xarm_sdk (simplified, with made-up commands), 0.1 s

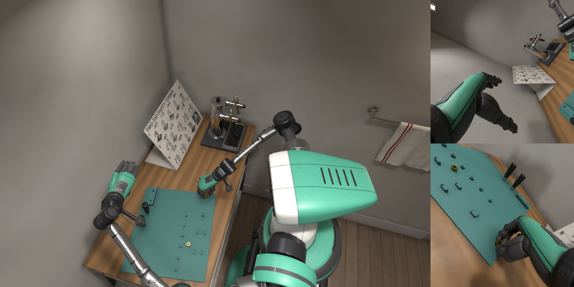R 416 -203 803, 0 0 -100, 87 49 0, 6, tips 14 34 124, 24 57 126, 6 53 124, -10 40 64, -21 39 57. L 641 29 1161, 42 -50 -76, 14 86 -49, 96, tips 15 12 123, 21 -106 124, 4 -106 125, -13 -107 122, -28 -104 102. Base. Camera 169 502 2084, 18 -62 -76, -95 -30 2
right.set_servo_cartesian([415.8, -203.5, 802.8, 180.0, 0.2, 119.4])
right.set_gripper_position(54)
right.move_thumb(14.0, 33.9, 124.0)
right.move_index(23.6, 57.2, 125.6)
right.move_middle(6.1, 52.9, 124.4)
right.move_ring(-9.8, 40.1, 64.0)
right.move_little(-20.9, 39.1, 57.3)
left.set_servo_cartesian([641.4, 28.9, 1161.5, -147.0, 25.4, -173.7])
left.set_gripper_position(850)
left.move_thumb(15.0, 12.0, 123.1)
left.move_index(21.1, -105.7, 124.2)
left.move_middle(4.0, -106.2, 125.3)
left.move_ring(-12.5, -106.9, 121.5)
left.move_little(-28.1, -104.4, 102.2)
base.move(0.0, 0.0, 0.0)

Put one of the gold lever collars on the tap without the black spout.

right.set_servo_cartesian([417.0, -204.5, 808.4, 180.0, 0.3, 119.4])
right.set_gripper_position(0)
right.move_thumb(15.7, 44.2, 120.9)
right.move_index(22.6, 51.2, 123.6)
right.move_middle(6.0, 49.2, 122.6)
right.move_ring(-9.9, 40.1, 61.0)
right.move_little(-19.9, 39.1, 54.3)
left.set_servo_cartesian([641.8, 28.6, 1161.4, -147.0, 25.4, -173.7])
